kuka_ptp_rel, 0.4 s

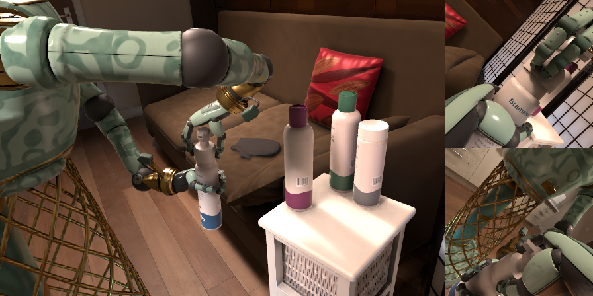R joints 82 32 77 75 -47 -81 -110, 339 -95 846, -9 11 -99, -78 61 14, 39, tips 16 11 104, 18 63 105, 3 62 105. L joints 30 2 75 54 -94 53 56, 344 -132 774, 15 -99 2, -99 -15 0, 4, tips 14 -27 101, 18 -48 103, 3 -37 102. Torso joints 674. Camera 125 -667 1162, 36 81 -46, 88 -46 -11

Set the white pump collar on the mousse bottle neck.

R: PTP_REL {A1 -1.25, A2 -1.58, A3 1.19, A4 -2.68, A5 -0.73, A6 -2.81, A7 -1.82}
R: GRIP(23.6)
R: SET_middle({middle_x -0.9, middle_y 1.4, middle_z -0.4})
L: PTP_REL {A1 -0.08, A2 -0.32, A3 -0.19, A4 -0.79, A5 -0.25, A6 0.18, A7 0.59}
L: GRIP(0.0)
SET_torso({t1 1.2})
